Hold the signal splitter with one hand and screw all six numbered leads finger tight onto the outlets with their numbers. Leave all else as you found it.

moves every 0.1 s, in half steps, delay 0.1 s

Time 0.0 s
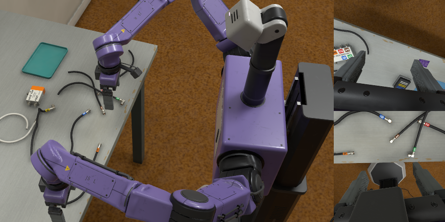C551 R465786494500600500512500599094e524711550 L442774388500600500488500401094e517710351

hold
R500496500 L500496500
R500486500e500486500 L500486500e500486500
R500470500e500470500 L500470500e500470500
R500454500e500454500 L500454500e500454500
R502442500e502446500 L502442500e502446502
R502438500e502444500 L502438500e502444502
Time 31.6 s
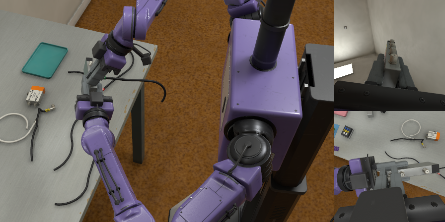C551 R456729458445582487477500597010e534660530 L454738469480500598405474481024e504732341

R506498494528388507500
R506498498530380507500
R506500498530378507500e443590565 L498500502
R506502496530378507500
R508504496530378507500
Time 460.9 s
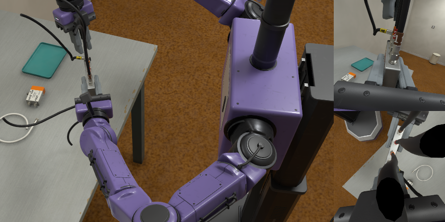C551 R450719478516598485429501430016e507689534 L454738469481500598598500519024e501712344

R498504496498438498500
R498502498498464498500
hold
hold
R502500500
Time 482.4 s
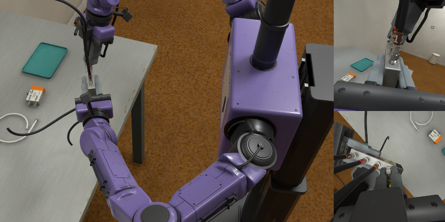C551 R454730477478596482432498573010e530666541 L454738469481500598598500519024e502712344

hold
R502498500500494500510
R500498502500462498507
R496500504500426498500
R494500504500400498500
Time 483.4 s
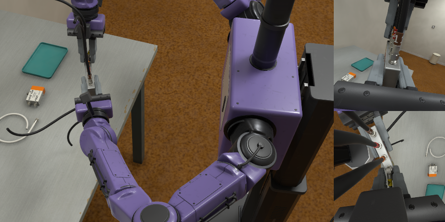C551 R452730478503596473401500488017e516681544 L454738469480500598598500520024e502712344

R494500496502390500500
R496500496502390498500
R498500494500390498500e457536436
R498500494500396498500
R498502496500426498500
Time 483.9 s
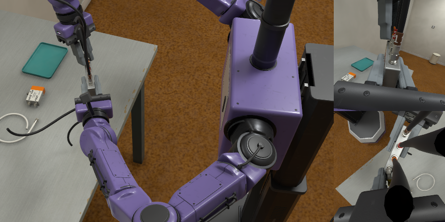C551 R451729477522596483436501423017e508687534 L454738469481500598598500519024e501712344

hold
hold
hold
hold
hold
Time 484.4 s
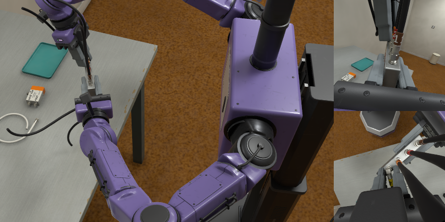C551 R450730477527596491464501407017e505690527 L454738469481500598598500519024e502712344

R502498502500538502483
R504498504500576502500
R506498508500602504500e533474569
R508498508500610502500e539472566
R508498506498610502500e543468562
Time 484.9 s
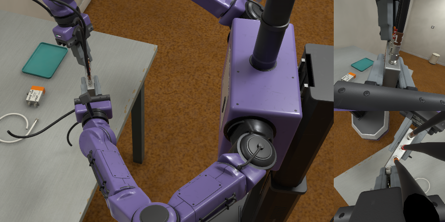C551 R451730477521596483434501425010e508687534 L453738469481500598598500519024e501712344

R508498502498610502500e548462552
R508498500498610502500e552458542
R508498500500610502500e551454528
R508498500498610502500
R508498500498610502500
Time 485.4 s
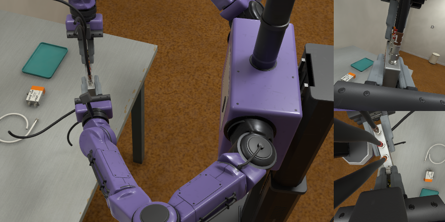C551 R452730478499596473400499499010e518679545 L454738469481500598598500519024e501712344

R508498498498610502500
R508498496498604500500
R506498496498572500500
R504498498500536500500
hold
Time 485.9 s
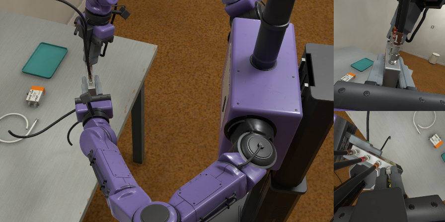C551 R454730477478596481428498570010e529666541 L454738469481500598598500519024e501712344

hold
hold
hold
R500498500500462498510e479528525
R498498502500426498507
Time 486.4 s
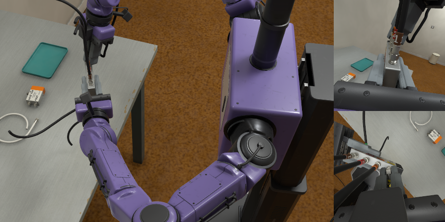C551 R454730478478596482432498573010e530665541 L454738469481500598598500519024e501712344

R494500506500398498500
R492502506500390498500
R492502502500390498500
R494500498500390498500e443556487
R494500496502390498500
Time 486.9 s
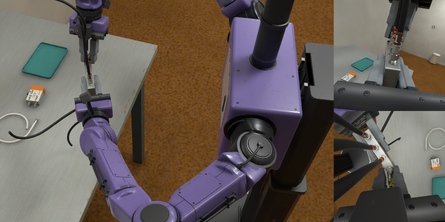C551 R452730478495596473401499513017e521677546 L453738469480500598598500520024e501712344

R494500496502390498500
R494500496502388498500
R496500496500390498500e453538442
R498500494500390498500
R498500494500396498500
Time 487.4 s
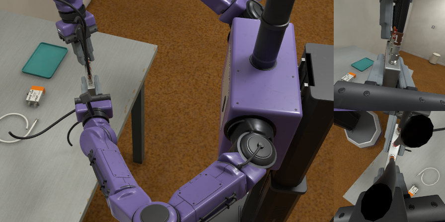C551 R451730478518596480424501435017e509686536 L454738469481500598598500519024e501712344

R498502496500426500500
R500500498
hold
hold
hold
